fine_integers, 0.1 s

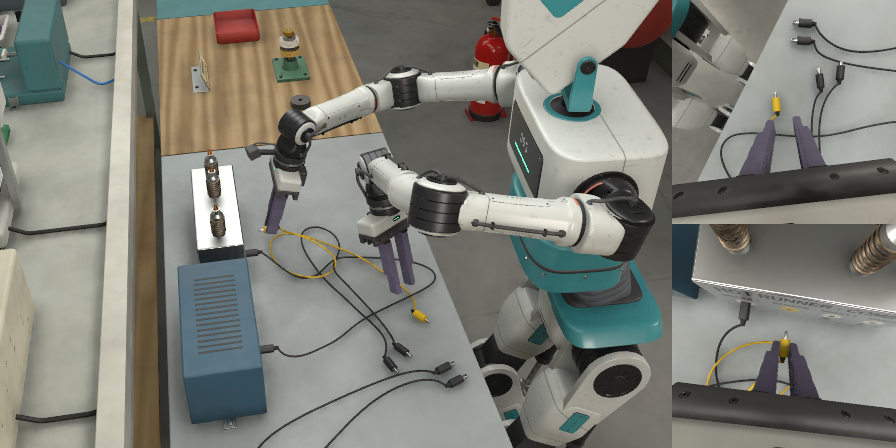R 631 -207 864, 26 3 -96, 10 -99 0, 15. L 370 27 879, -18 26 -95, 77 64 3, 29. Base. Camera 590 1292 2052, -5 -78 -62, -100 8 -1
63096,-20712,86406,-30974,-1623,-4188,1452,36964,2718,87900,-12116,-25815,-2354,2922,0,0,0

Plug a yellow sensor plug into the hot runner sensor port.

64417,-20541,85802,-30950,-1484,-4377,0,35928,2234,87794,-12509,-25376,-2149,2922,3,-1,0
